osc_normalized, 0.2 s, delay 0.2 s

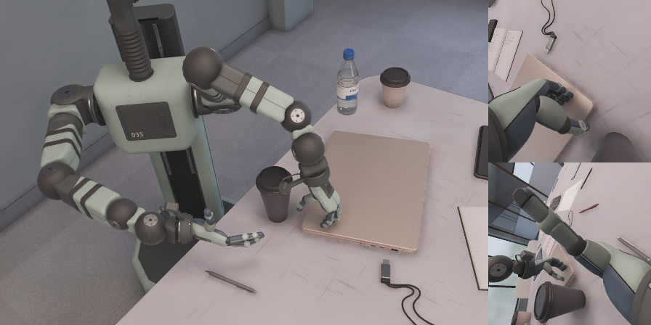R 484 275 139, -59 80 14, 65 57 -51, 81, tips 102 1 27, 19 96 101, 3 98 104, -11 98 99. L 422 428 47, -19 -38 -90, -41 -81 43, 53, tips 13 -6 105, 18 -71 106, 3 -73 105, -10 -73 102. Camera 1186 380 956, -72 -9 -68, -2 99 -11

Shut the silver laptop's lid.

[-0.003, 0.001, 0.002, 0.000, 0.000, 0.000, -1.00, 0.000, 0.000, 0.000, 0.000, 0.000, 0.000, 0.000, 0.000, 0.000, 0.000, 0.000, 0.000, 0.100, 0.123, 0.168, 0.099, -0.036, 0.056, -0.14, 0.000, 0.000, 0.000, 0.000, -0.012, -0.005, 0.000, 0.000, 0.000, 0.000, 0.000, 0.000]
